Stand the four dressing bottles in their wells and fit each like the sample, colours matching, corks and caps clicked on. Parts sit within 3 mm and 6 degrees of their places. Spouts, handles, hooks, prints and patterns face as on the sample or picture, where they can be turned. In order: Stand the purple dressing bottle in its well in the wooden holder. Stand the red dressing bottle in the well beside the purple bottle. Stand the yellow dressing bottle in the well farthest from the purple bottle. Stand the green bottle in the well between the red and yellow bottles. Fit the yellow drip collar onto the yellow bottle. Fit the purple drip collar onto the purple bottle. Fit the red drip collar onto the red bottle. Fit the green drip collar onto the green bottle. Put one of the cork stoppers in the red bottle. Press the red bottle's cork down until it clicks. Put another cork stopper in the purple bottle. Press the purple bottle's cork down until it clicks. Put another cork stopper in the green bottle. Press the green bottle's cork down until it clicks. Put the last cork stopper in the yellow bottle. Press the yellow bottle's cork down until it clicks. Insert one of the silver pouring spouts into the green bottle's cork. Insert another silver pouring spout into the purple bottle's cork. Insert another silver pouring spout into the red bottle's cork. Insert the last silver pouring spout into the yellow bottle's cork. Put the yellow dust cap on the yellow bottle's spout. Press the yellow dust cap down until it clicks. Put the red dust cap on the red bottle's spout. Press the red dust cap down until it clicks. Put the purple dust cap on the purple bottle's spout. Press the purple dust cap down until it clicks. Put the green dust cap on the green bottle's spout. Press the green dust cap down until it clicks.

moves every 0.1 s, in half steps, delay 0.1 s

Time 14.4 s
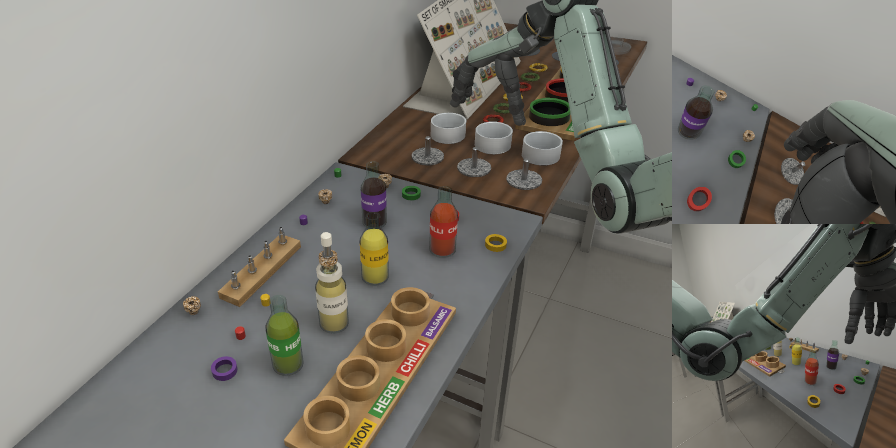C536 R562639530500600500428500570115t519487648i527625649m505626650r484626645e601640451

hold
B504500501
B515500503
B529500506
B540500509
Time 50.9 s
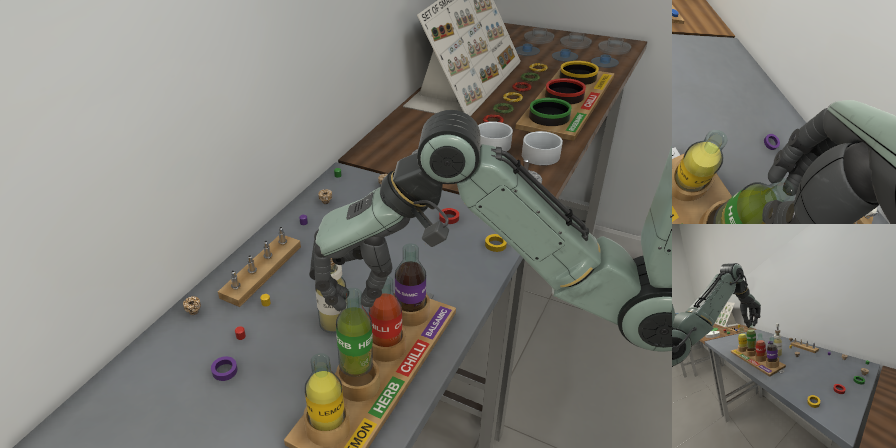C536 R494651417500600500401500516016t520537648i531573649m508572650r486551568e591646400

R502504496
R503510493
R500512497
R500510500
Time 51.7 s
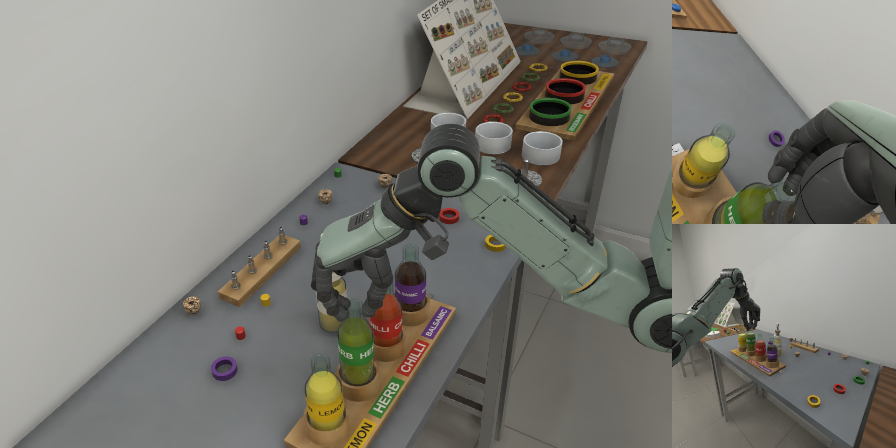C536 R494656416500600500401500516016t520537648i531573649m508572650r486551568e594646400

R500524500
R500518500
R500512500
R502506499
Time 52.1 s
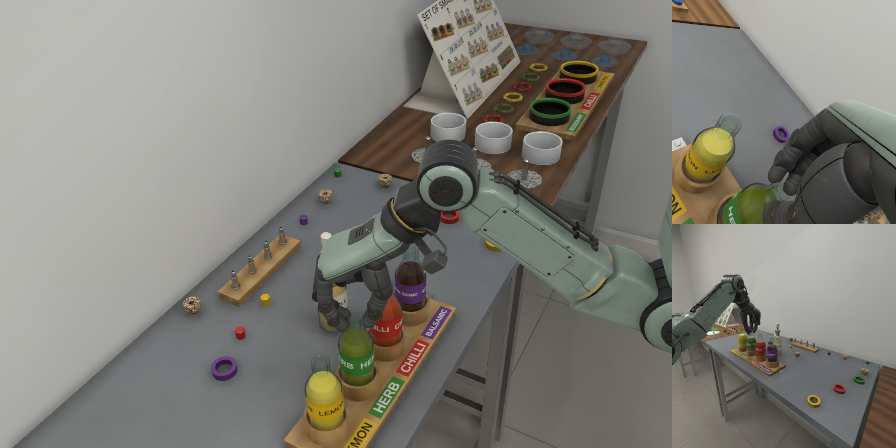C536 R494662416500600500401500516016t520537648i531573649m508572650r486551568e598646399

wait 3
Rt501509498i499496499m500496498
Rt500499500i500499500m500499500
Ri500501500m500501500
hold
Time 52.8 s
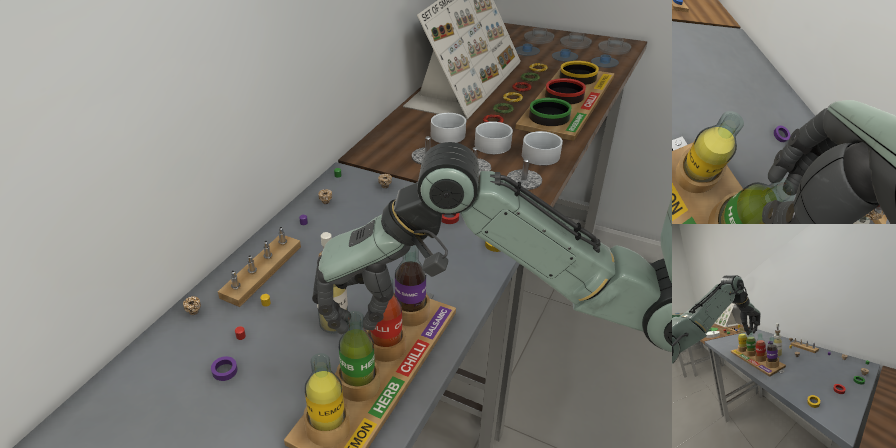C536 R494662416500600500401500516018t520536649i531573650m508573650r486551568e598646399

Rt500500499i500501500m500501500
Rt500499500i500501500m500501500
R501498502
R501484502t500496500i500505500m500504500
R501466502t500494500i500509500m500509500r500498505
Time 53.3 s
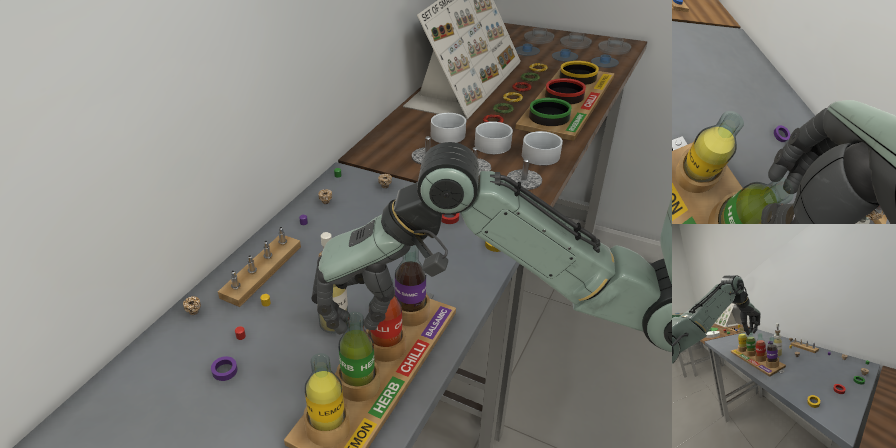C536 R494662416500600500401500516022t520534649i531576650m508574650r486551568e598646399

R504450512500502500500t500491500i499514500m500512500r500497507
R510442525500504500500t500490500i500512500m500512500r500498508
R524450552500508500500t500489500i500510500m500512500r500500507
R539466577499510498500t500488500i500509500m500511500
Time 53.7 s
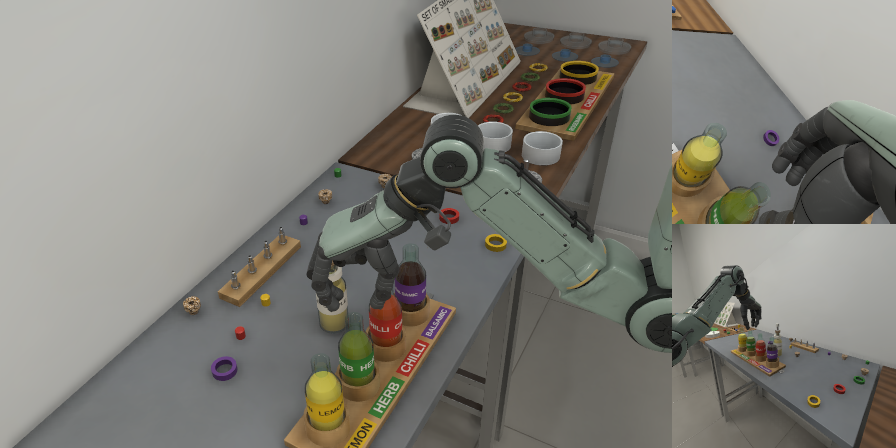C536 R495652419499600500402499517043t520525649i531589650m508587650r487548575e593646400

R550484589500512497500i500507500m500509500
R554498592502512499500r500500501
R556512590502514499500
R559520588502514499500
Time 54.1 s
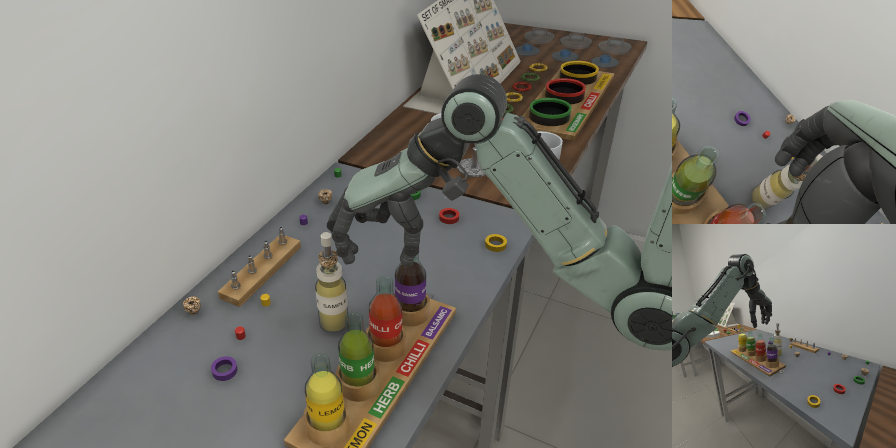C536 R505647437499600500403499526065t520514649i531598650m508598650r487549579e592646401

R561528587502514499500
R561534584502514499500
R563538580502514499500
R564540577500512497500
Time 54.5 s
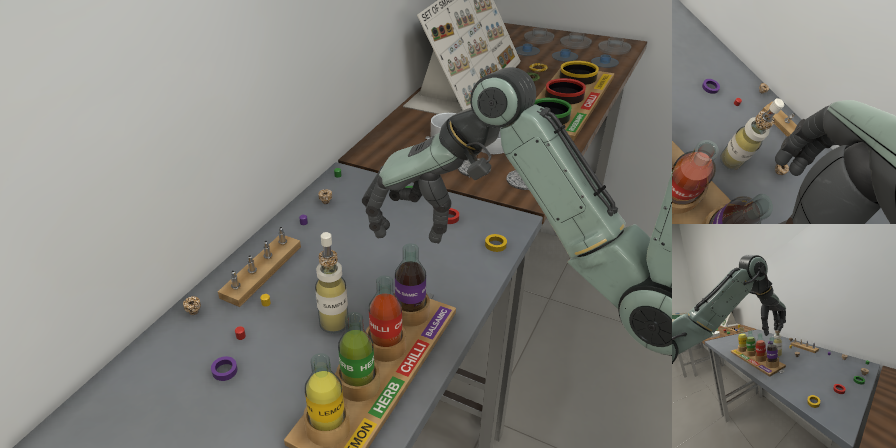C536 R519653457499600500407499536066t520513649i531598650m508599650r487549579e595646398

R565538576502512499500
R568536577502514499500
R570536576502514499500
R571536575502514499500
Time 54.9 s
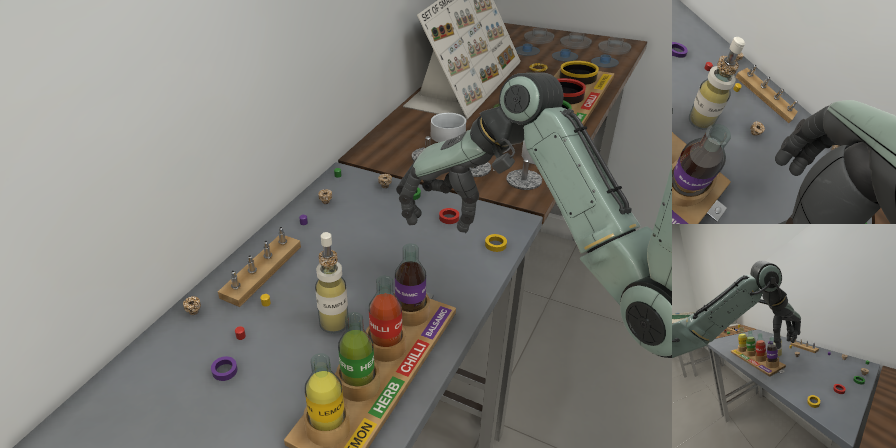C536 R533661474499600499410499544066t520513649i531598650m508599650r487549579e595646397

R572536572500514497500
R572538572500514497500
R572544569502512499500
R572550565502512499500
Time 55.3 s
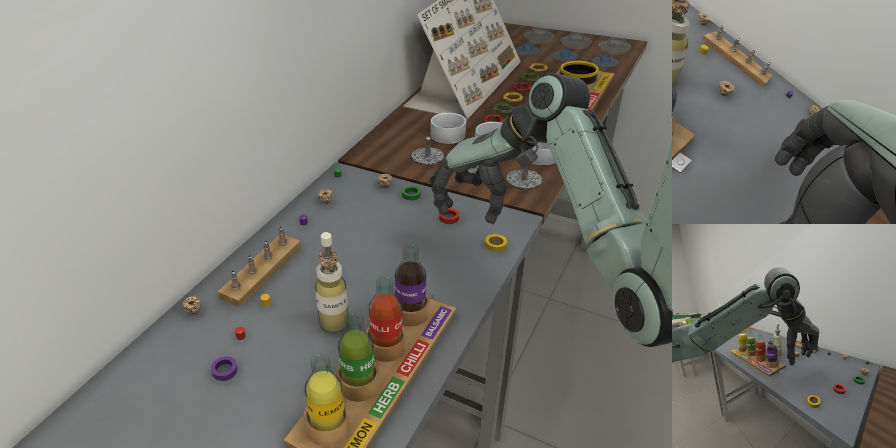C536 R549669490499600499415500553066t520513649i531598650m508599650r487549579e593646401

R565558555503512498500
R557568543502510496500
R538564527500508497500
R519550513502506499500
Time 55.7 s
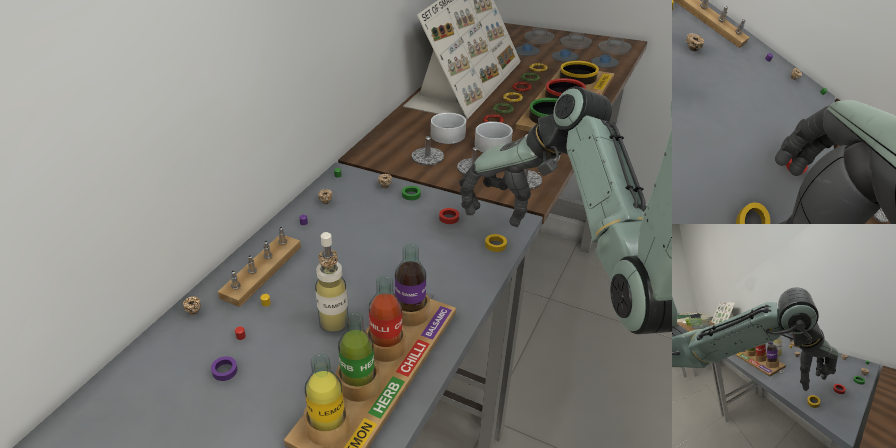C536 R565683503500600499421500561066t520513649i531598650m508599650r487549579e593646405

R505530504
R500512500
hold
hold
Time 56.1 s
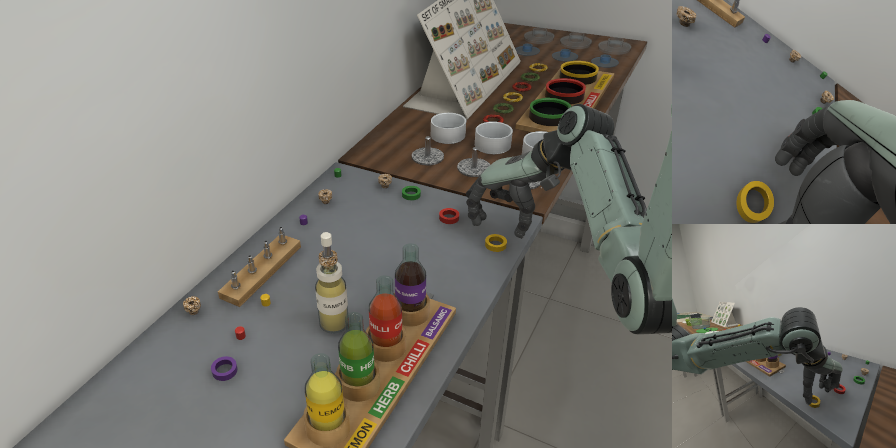C536 R566688504500600500422500562066t520513649i531598650m508599650r487549579e593646404

R497510495t500504500i500497500m500497500
R494520492t500507500i500495500m500495500
R494524492i500495500m500495500
R495526493t500505500i500495500m500495500
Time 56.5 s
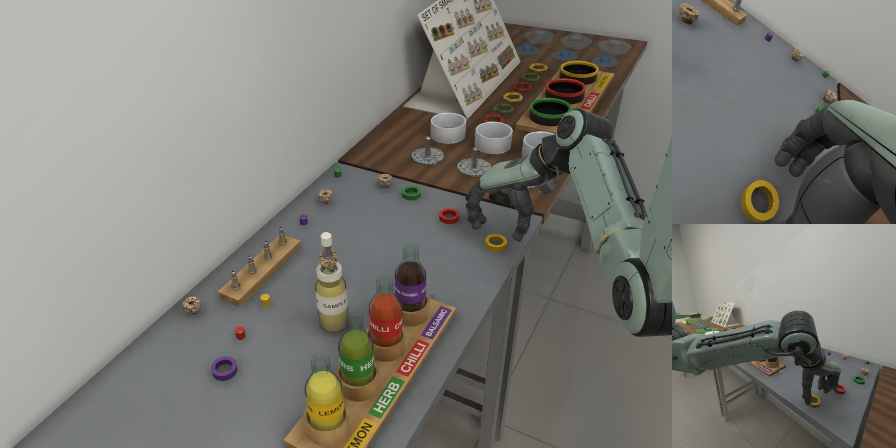C536 R566691503500600500422500562060t520517649i531596650m508596650r487549579e593646403

R498524497t500503500i500495500m500495500
R499518498t500503500i500495500m500495500
R500510500t500503500i500495500m500495500
R500506500t500504500i500495500m500495500
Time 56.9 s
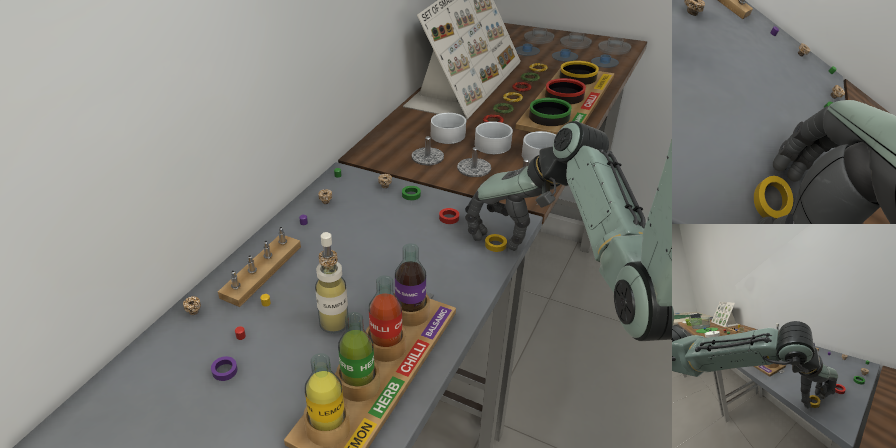C536 R565696502500600500422500562048t520522649i531589650m508589650r487549579e593646401

Rt500504500i500495500m500495500
Rt500504500i500495500m500495500
Rt500504500i500495500m500495500
Rt500505500i500495500m500495500
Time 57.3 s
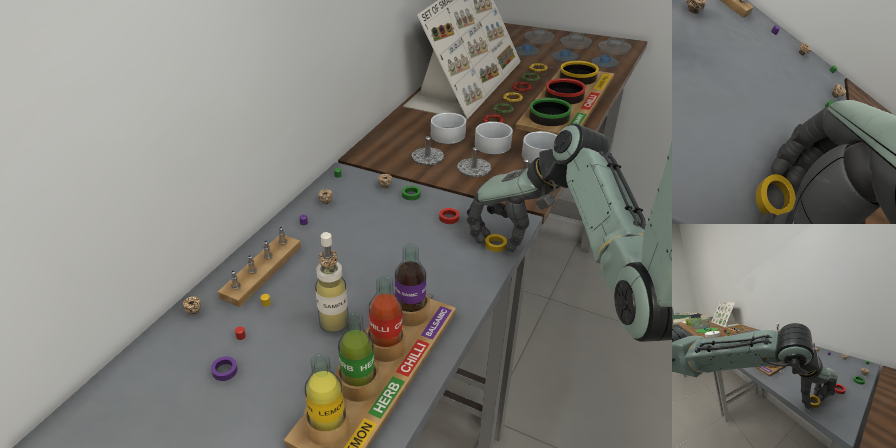C536 R565696502500600500422500562039t520525649i531583650m508584650r487549579e593646401

Rt500501500i500495500m500495500
Rt500504499i500499499m500499499
Rt500509498i499498499m500497498r500500498
Rt501514497i499496499m500496498r500500496
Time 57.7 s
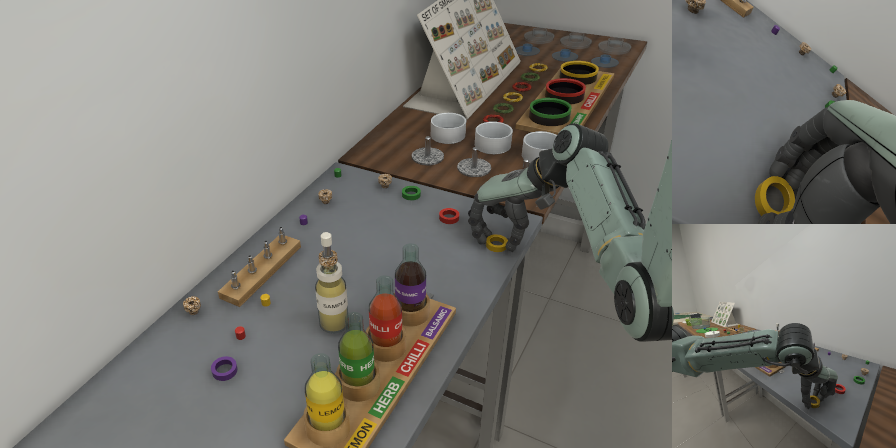C536 R565696502500600500422500562036t520526649i531581650m508581650r487549579e593646401

R500500500t501514497i499494499m499494498
R500496500r500500497
R500490500r500500497
R499476498i499493498r500500497
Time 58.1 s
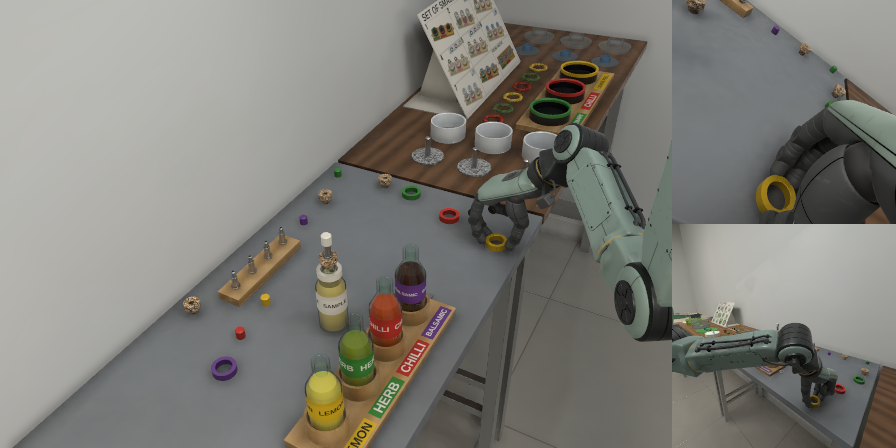C536 R565696502500600500422500562034t520527648i531581650m508581650r487549575e593646401

R498460494500498500500r500501497
R491442480500496500500r500501497
R484426463500496500500
R475422447499494498500r500501497
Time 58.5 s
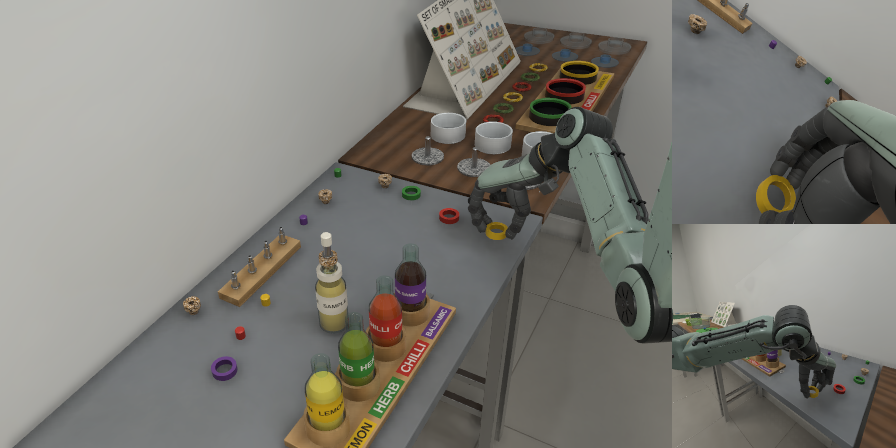C536 R564685499500600501421499561034t520527648i531580650m508580650r487550571e593646401

R468426437497492500500
R463430433498492501500
R459436431498492501500r500502498
R452442428498492501500
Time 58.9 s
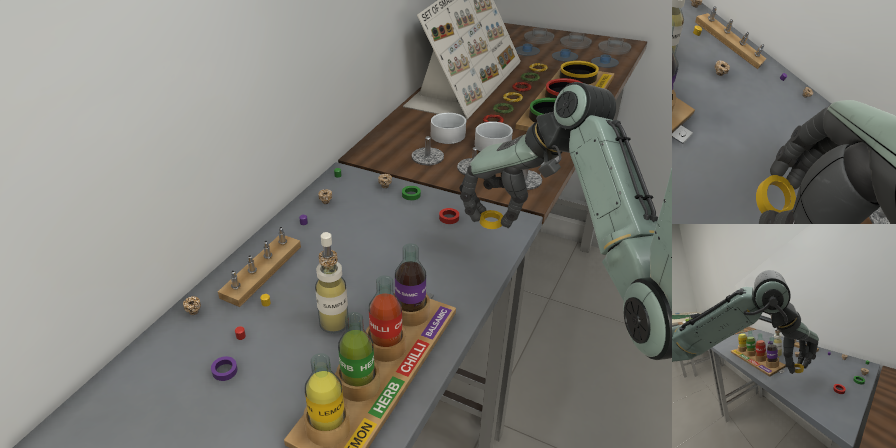C536 R555667483500600501417500556034t520527648i531580650m508580650r486551568e594646393

R449448426498492501500
R444452427498490501500
R440458427498488501500
R434466429497488500500
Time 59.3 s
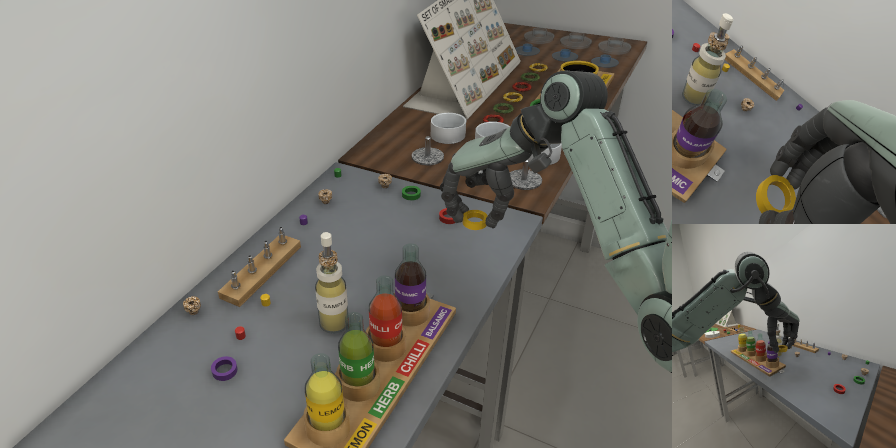C536 R545657469500600501414500551034t520527648i531580650m508580650r486552567e597645389

R432476430497488500500
R433484432497490502500
R434490434498490504500
R437496434498488501500
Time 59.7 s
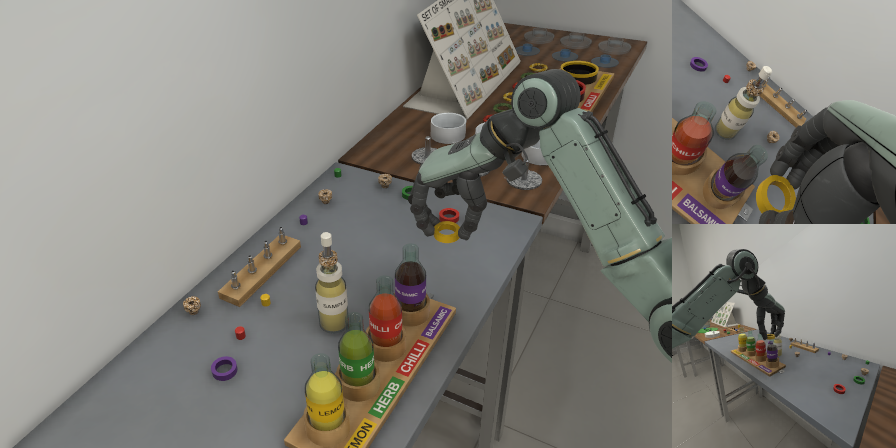C536 R529652452500600500410500543034t520527648i531580650m508580650r486552567e602645390

R439500433498488501500t500512498
R439500430498490501500
R441500429498490501500
R444496427500490503500
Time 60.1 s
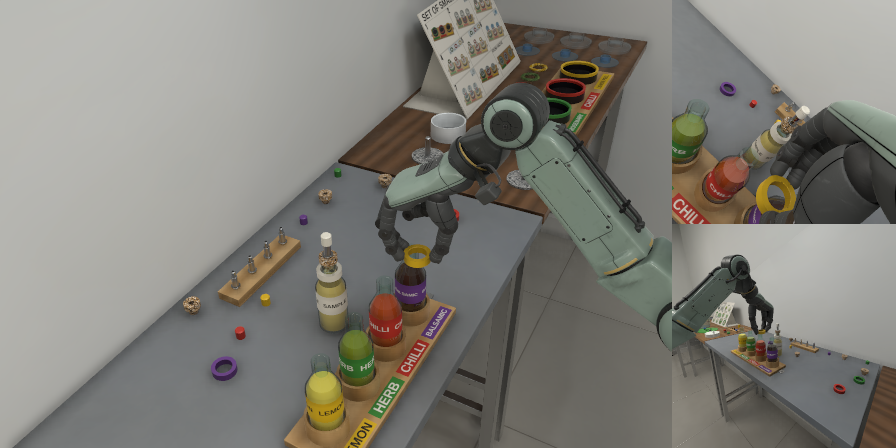C536 R517652439501600500407501537034t519527648i531580650m508580650r486552567e603645392

R445492424500488503500
R441490422498488501500
R438488421498488501500
R435484421498488501500
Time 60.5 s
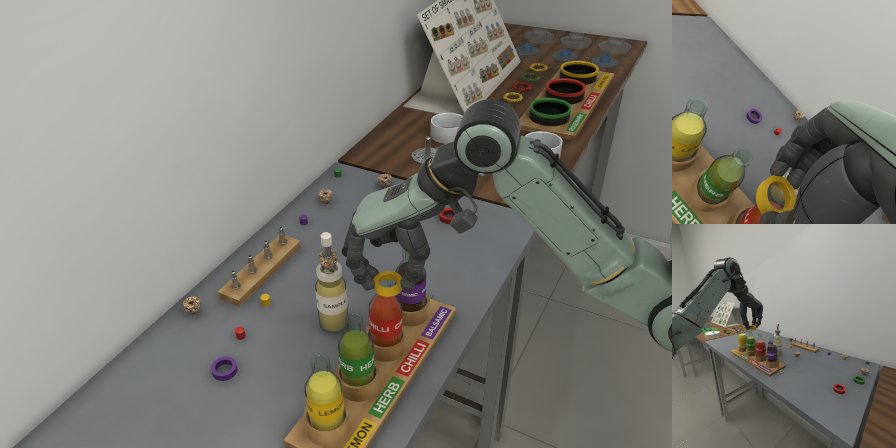C536 R503650420500600501404500528034t519527648i531580650m508580650r486552567e598646399

R432486420498488501500
R430490424498486501500
R433502432498488501500
R440514442498490501500
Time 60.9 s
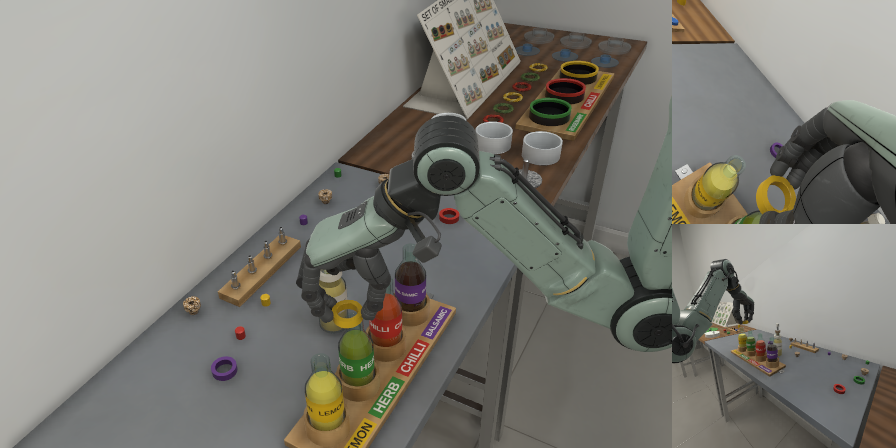C536 R488648404500600501402500519034t519527648i531580650m508580650r486552567e584646400

R459526463498492501500
R479532483498496501500
R494522495
hold
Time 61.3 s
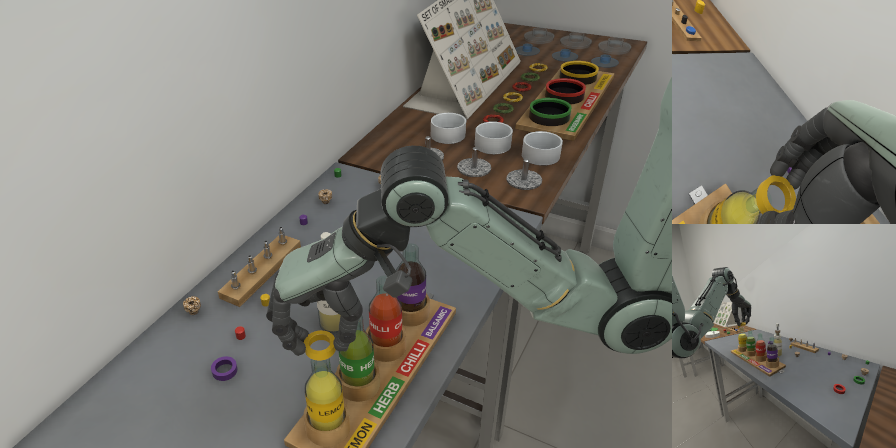C536 R482653398501600500401501515034t519527648i531580650m508580650r486552567e582645400

hold
hold
R497508495
R498512490
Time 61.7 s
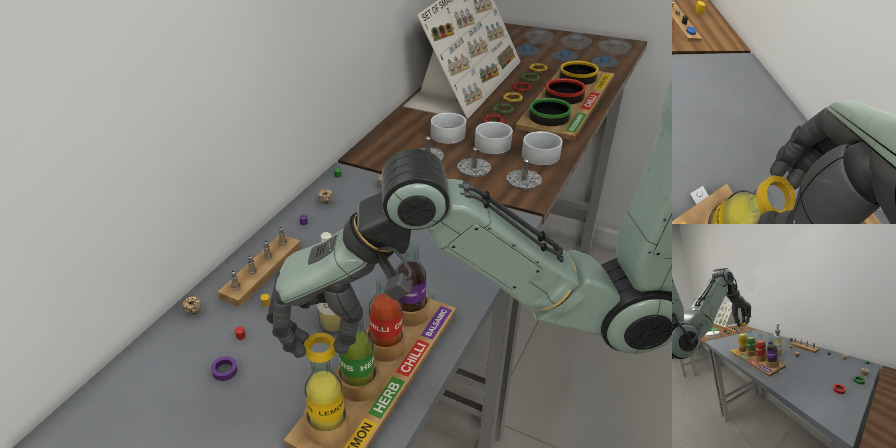C536 R482654398500600500401500515034t519527648i531580650m508580650r486552567e583646400

R500512493
R500510497
R500514500
R500518500
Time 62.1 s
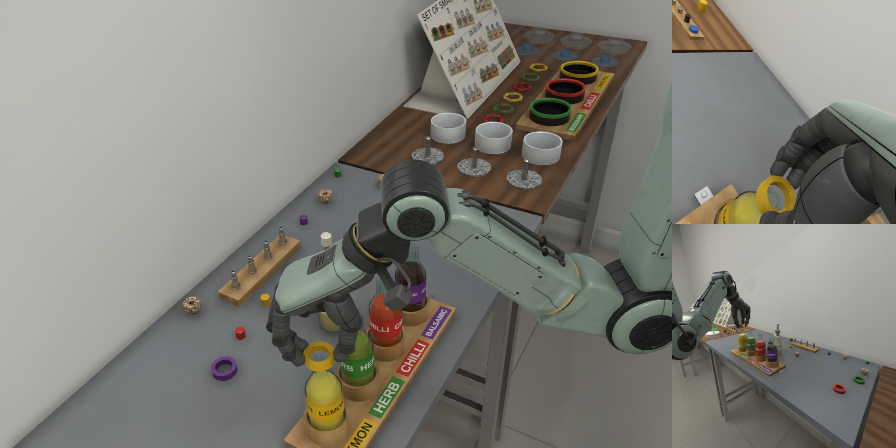C536 R482657396500600500401500515034t519527648i531580650m508580650r486552567e585646400

R501522502
R500526500
R500526500
R500520500
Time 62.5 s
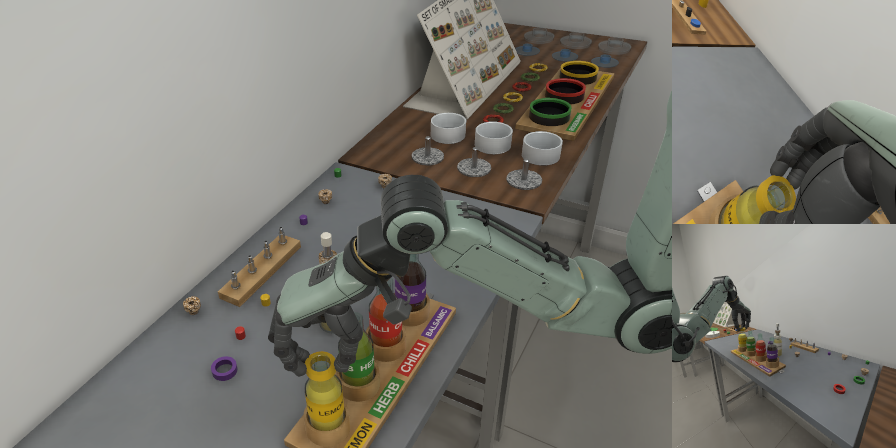C536 R482662396500600500401500515034t519527648i531580650m508580650r486552567e588646400

R500514500
R500508500
R500504500
hold
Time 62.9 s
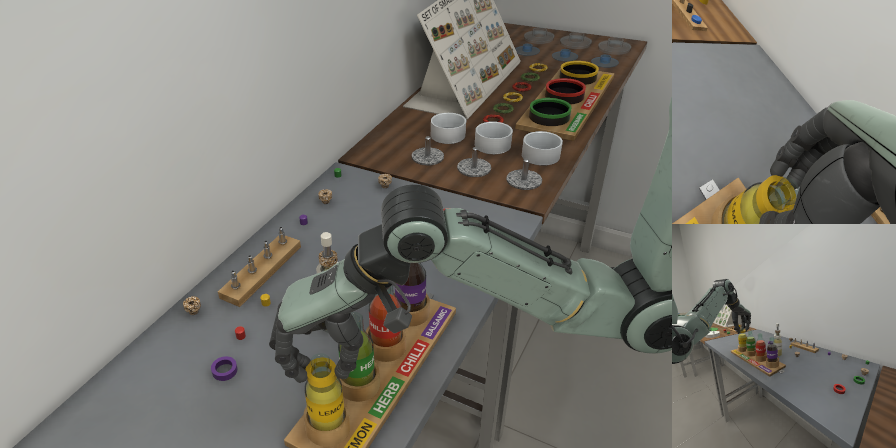C536 R482664396500600500401500515034t519527648i531580650m508580649r486552567e589646400

hold
R500504500t500506499i500497499m500497499
Rt500501500i500500501m500500501
R500504500t500499500i500501500m500501500
Ri500501500
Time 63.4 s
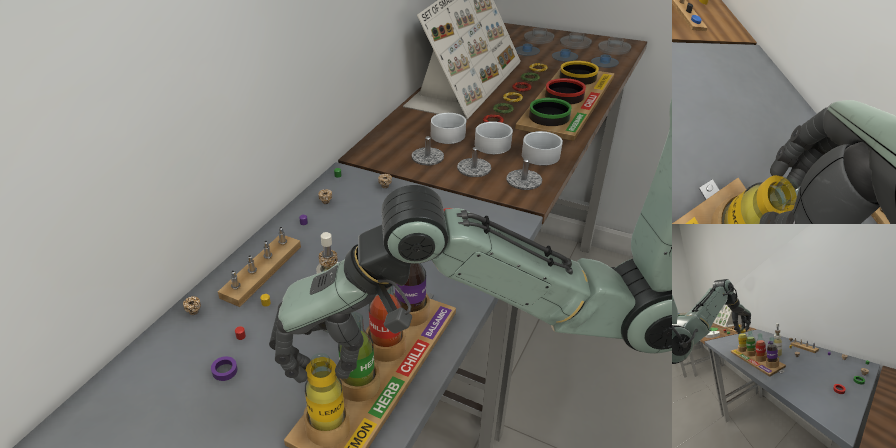C536 R482664397500600500401500515035t519526648i531581650m508581650r486552567e589646400

Rt500499500m500501499
Rt500499500i500501500m500501500
Rt501499500
R500486500t501496500i500504500m500504500
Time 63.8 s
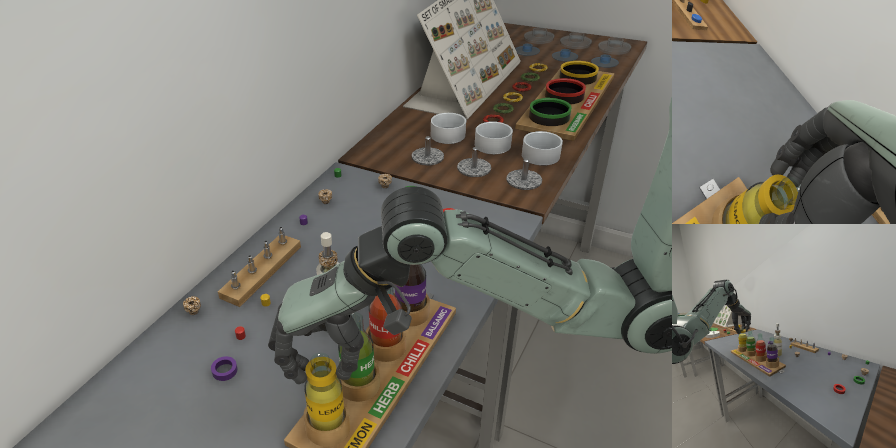C536 R482665396500600500401500515038t519525648i531582650m508583649r486552567e589646400

R500468500t501493500i500509500m500511500r500498505
R496454505t500491500i500512500m500513500r500498506
R491448509t500490500i500512500m500512500r500499506
R474458526t500494500i500508500r500499507
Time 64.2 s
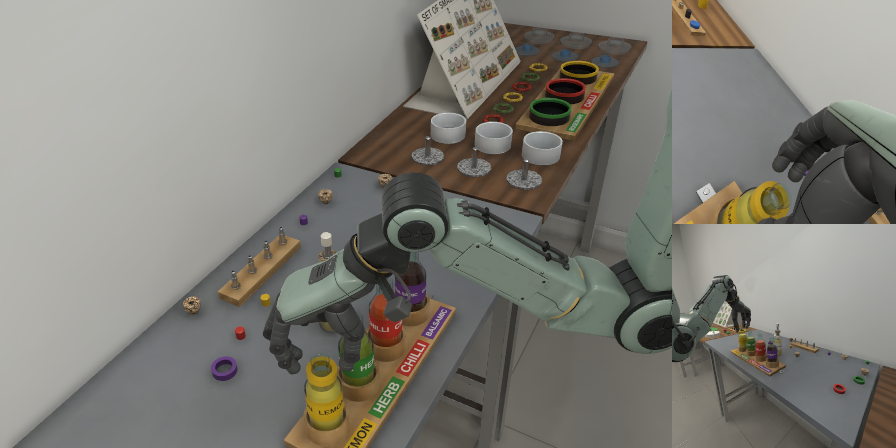C536 R481659397500600500401500515054t519519648i531591650m508593650r487550571e586646400

R454478546t500498500r500499506
R437502561500502500500r500498505
R429520566500504500500
R427532563
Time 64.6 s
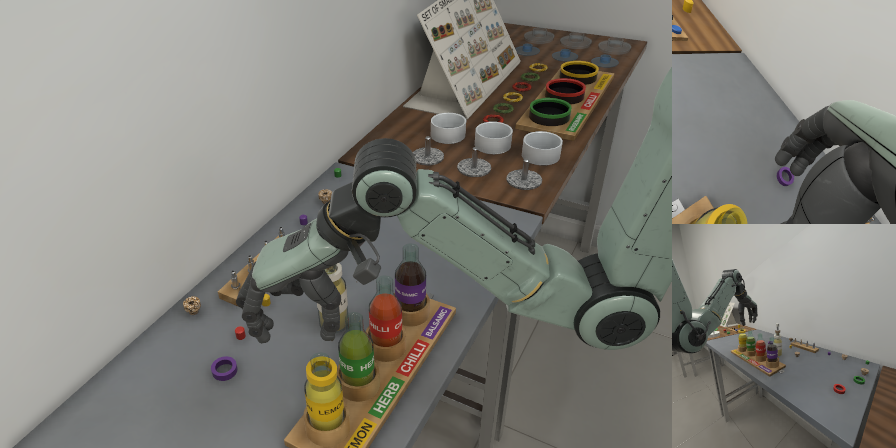C536 R472653406500600500401500516066t519513648i531598650m508599650r487549578e574644401

R427540560501502502500
R430546556501502502500m501500500
R432554552
R434562549501502502500
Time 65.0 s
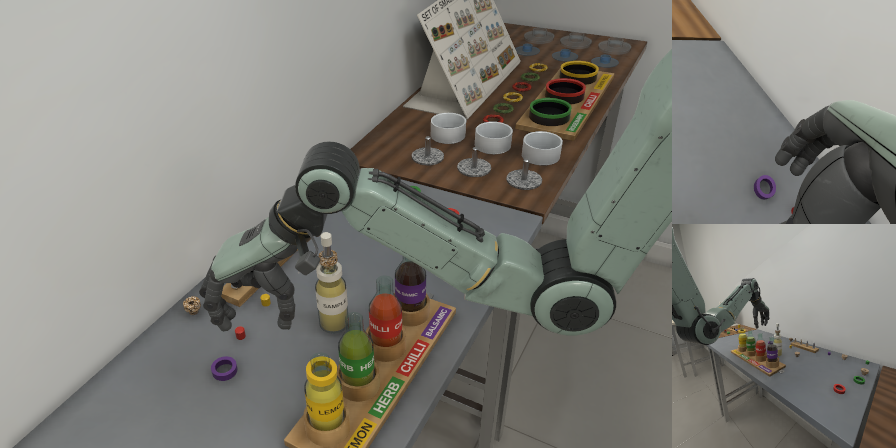C536 R454663421501600499401501517066t519513648i531598650m508599650r487548579e560640407

R438568543
R446576535
R459582526
R476570514
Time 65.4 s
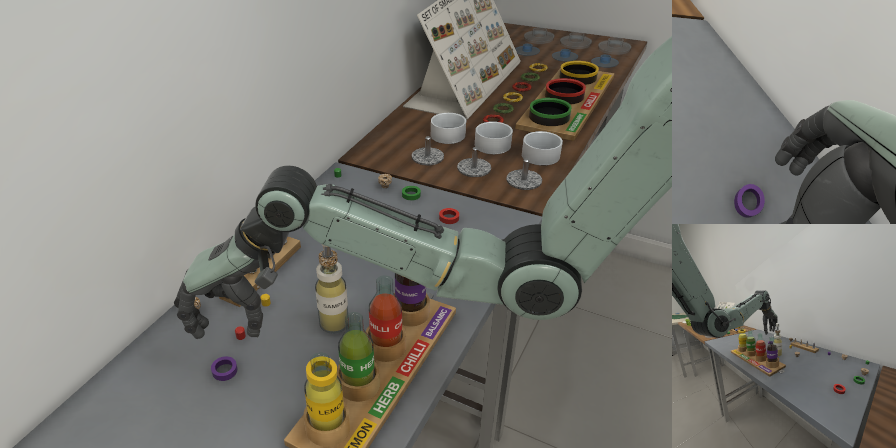C536 R443677429502600499402502518066t519513648i531598650m509599650r487548579e554638409

R489550505
R497528502
hold
R502502499
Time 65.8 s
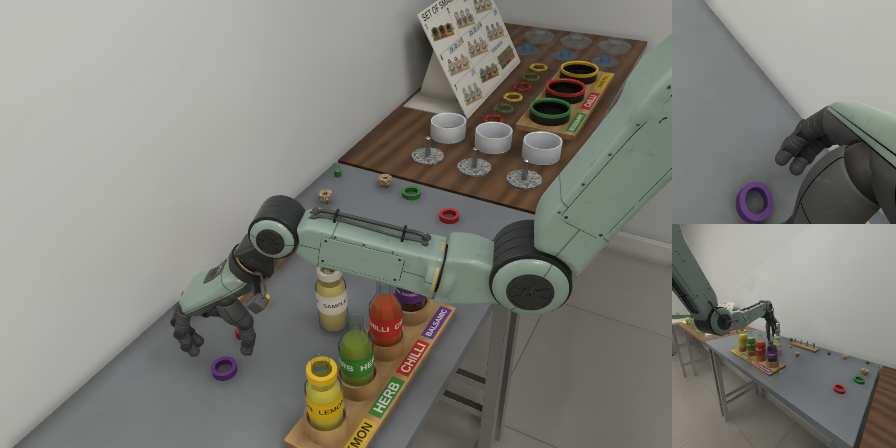C536 R439688431501600500402501518066t519513648i531598650m509599650r487548579e552637410

hold
Rt500501500i500499500m500499500
R499508496t500505500i500495500m500496500
R499518491m500495500
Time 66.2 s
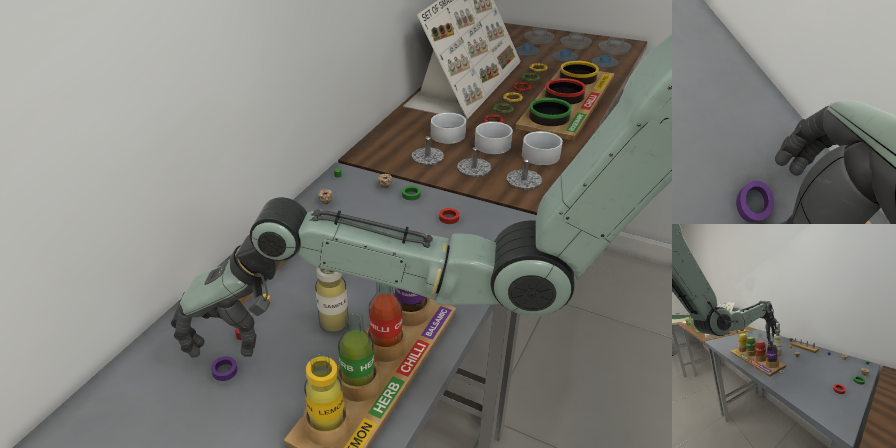C536 R439688431500600500402500518066t519514648i531598650m509599650r487548579e553637410

R498524490t500505500i500495500m500495500
R499526491t500504500i500495500m500495500
R501524494t500504500i500495500m500495500
R500518497t500504500i500495500m500495500
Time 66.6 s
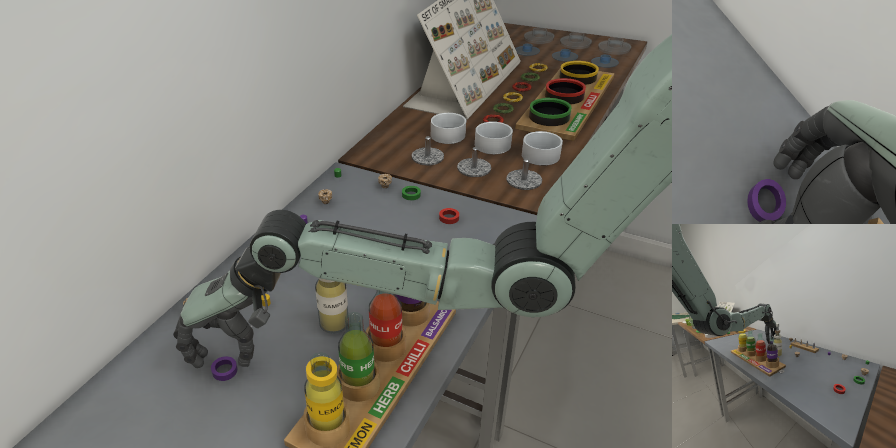C536 R439694429500600500402500518052t519520649i531591650m508592650r487548579e553637409

R500512500t500504500i500495500m500495500
R500506500t500504500i500495500m500495500
R500504500t500504500i500495500m500495500
Rt500504500i500495500m500495500
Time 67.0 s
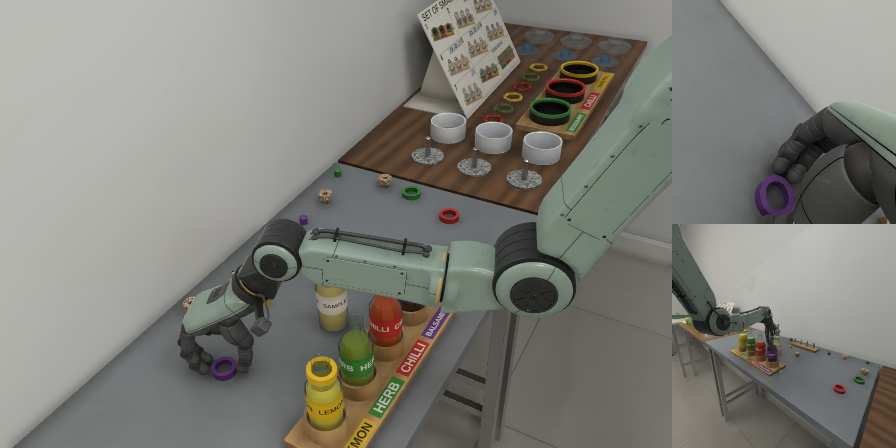C536 R439696429500600500402500518041t520524649i531585650m508586650r487548579e553637409

Rt500504500i500495500m500495500
Rt500505500i500495500m500495500
Rt500501500i500499500m499500500
Rt500506499i499498499m500499499
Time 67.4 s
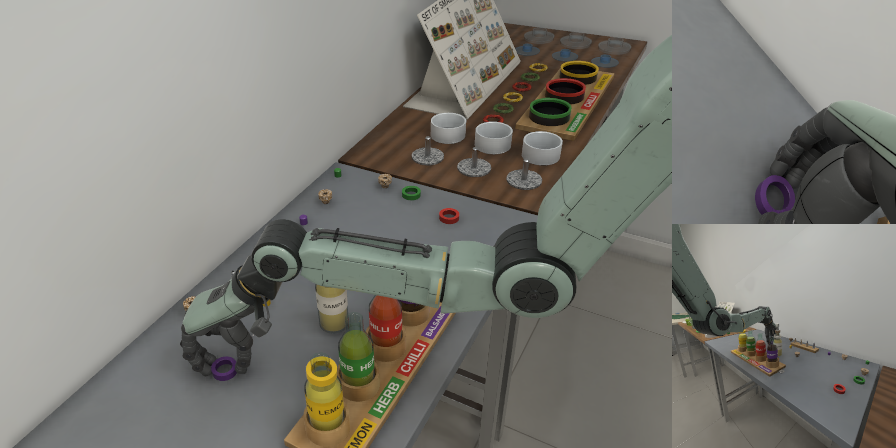C536 R439696429500600500402500518036t519526649i531581650m508581650r487548579e553637409

Rt501511498i499496499m500497499r500500497
Rt501514497i499494498m500494498r500500496
hold
R500498500i499492498m500493498r500500497
R500492500t501513498r500500497
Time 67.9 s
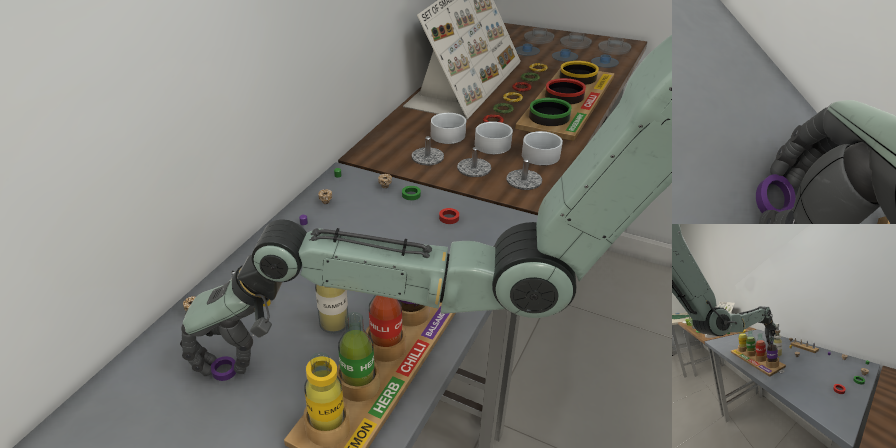C536 R439696429500600500402500518034t520528648i531581650m508581650r487548576e553637409

R504480499501502502500r500500497
R510468498r500501497
R528452495500502500500r500501497
R549440493499504498500
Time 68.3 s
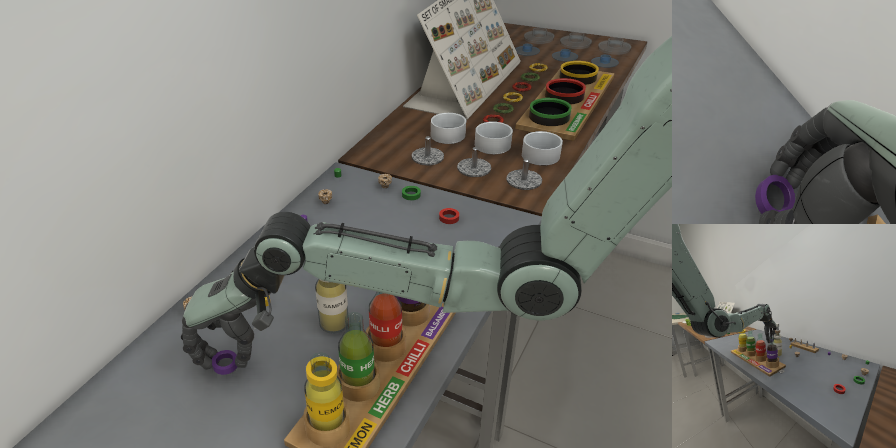C536 R442689429500600500402500519034t520527649i531580650m508580650r487549571e556639408

R563432493500504500500r500501497
R573432496500504500500
R578434499499504498500
R580436503t501514497i499493499r500502499
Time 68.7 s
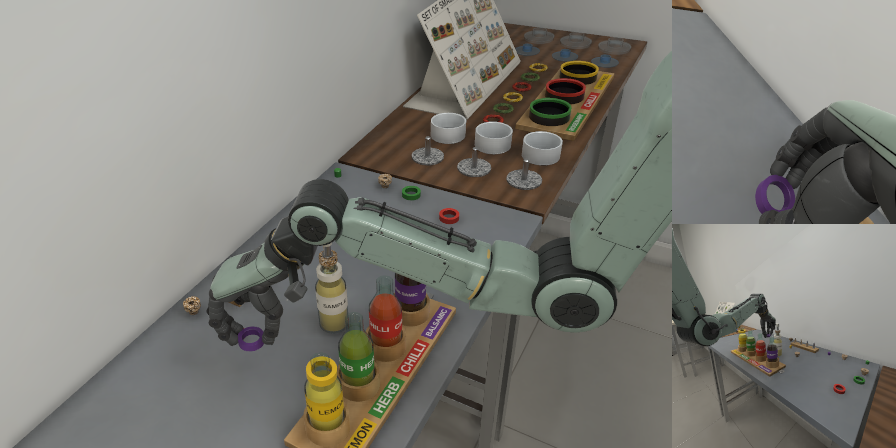C536 R455676428499600500403499522034t520527649i531580650m508580650r487550568e565642407

R581440507499502498500
R582442513
R583446518500502497500
R584448522
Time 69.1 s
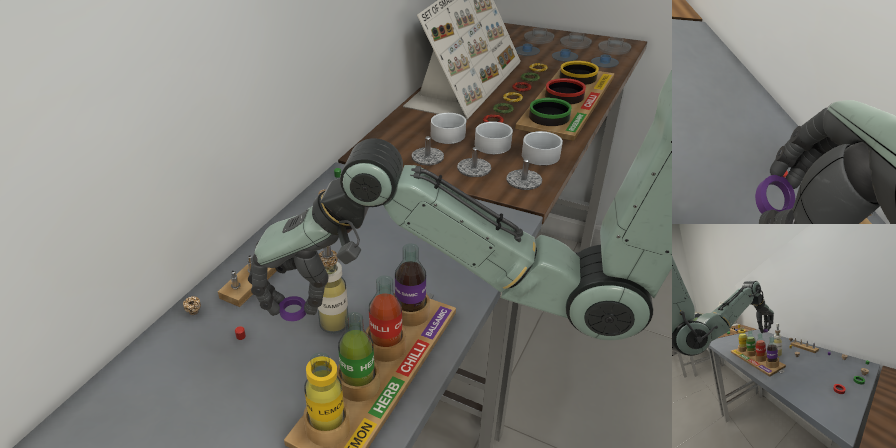C536 R473663429498600500403498524034t520527649i531581650m509581650r487552568e577645405

R584452527
R584456534
R586462540499496496500
R585466545
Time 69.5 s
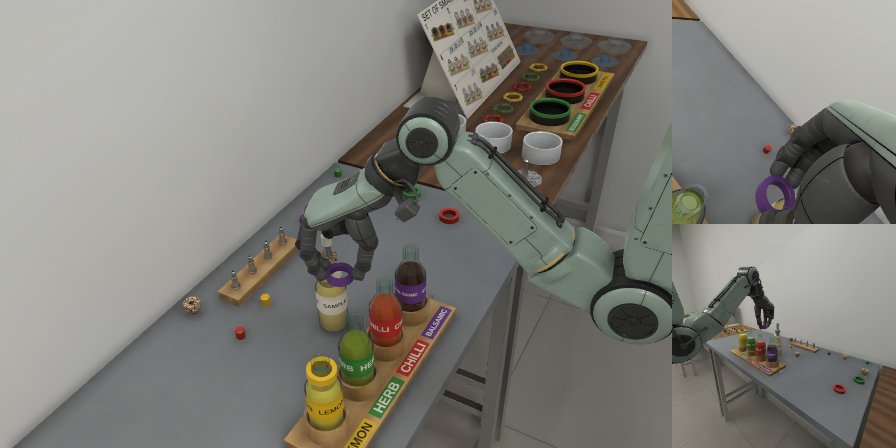C536 R492652436499600500403499524034t520527649i531581650m509581650r487552568e585646404

R583474552499496498500
R582484558
R576500559500496497500
R566514559500494497500
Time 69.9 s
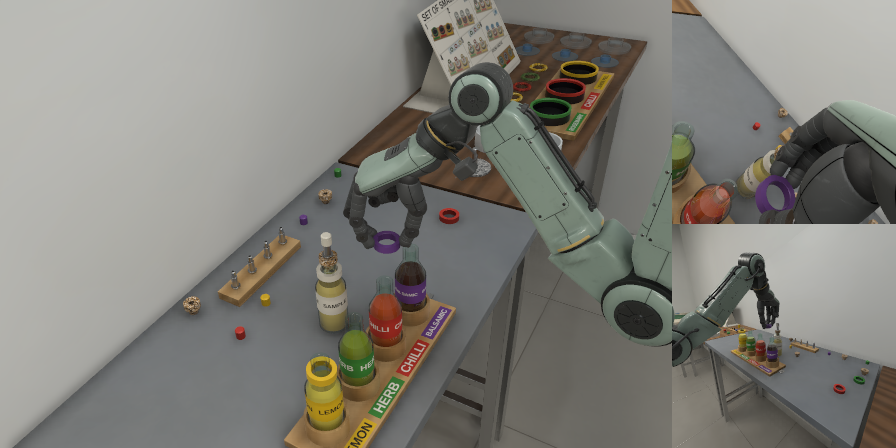C536 R510647447499600500402499521034t520527649i531581650m509581650r487552568e590646403

R545526544
R522532524
R507524510
hold
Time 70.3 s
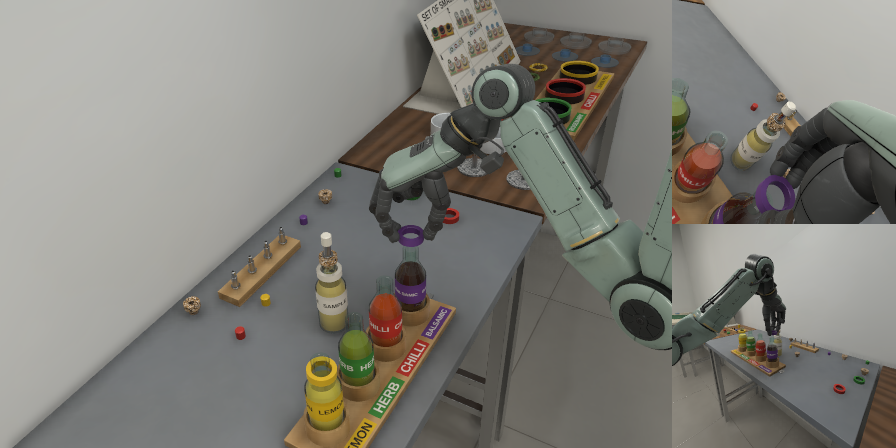C536 R518653455500600499402500519034t520528649i531581650m509581650r487552568e593646400

hold
hold
R499506496
R498512490
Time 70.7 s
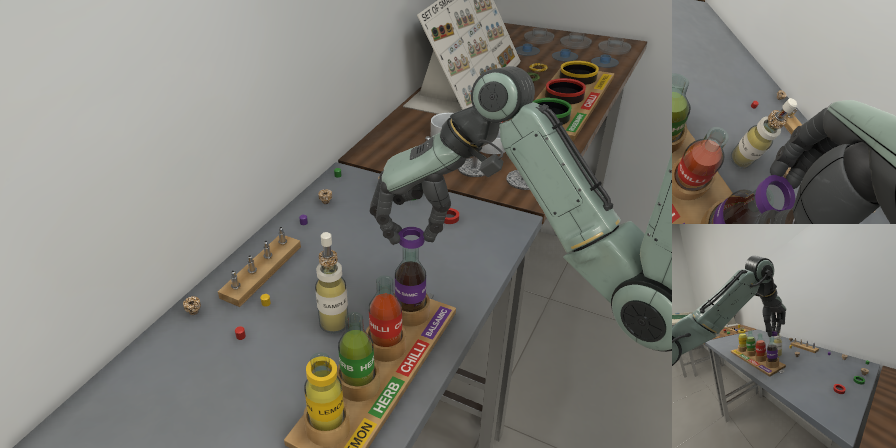C536 R518654455500600500402500519034t520528649i531581650m509581650r487552568e593646400

R497512492
R499510498
R500512500
R501518502
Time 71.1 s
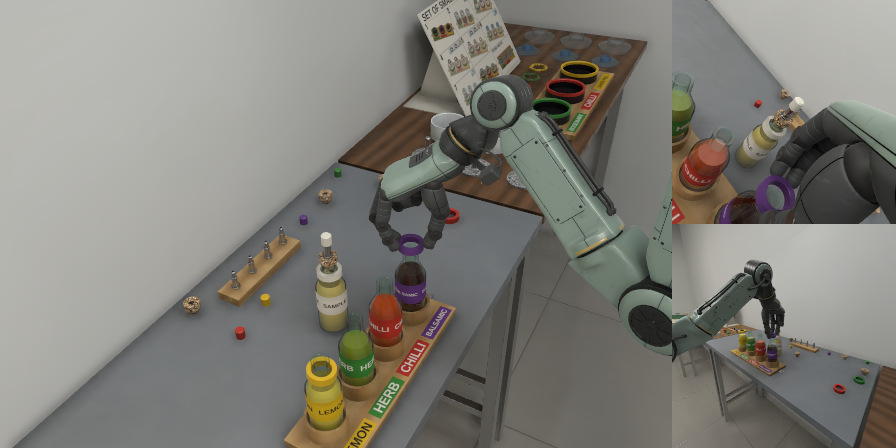C536 R518657454500600500402500519034t520528649i531581650m509581650r487552568e595646398

R500524500
R500528500
R500524500
R500518500
